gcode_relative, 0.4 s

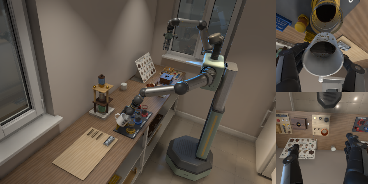R 525 -193 562, 0 0 -100, 0 100 0, 126, tips 0 -75 145, 23 74 147, 0 74 147, -23 74 147. L 656 622 137, 44 19 -88, -40 92 0, 80, tips 0 51 145, 23 -42 146, 0 -47 147, -23 -40 147. Base. Camera 192 1832 1198, 24 -82 -52, -94 -33 9

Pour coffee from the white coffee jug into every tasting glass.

T2 G91 G1 X0.0 Y0.0 Z0.0 A0.0 B0.0 C0.0 S65.2
